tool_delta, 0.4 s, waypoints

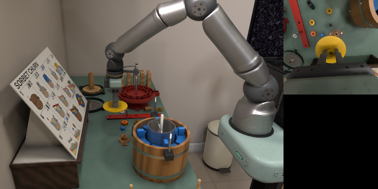R -100 462 920, -1 100 0, 14 0 -99, 27. Base. Camera 632, 1 41 91, 100 -3 0

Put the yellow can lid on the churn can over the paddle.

R583609437500501500490 B500500500
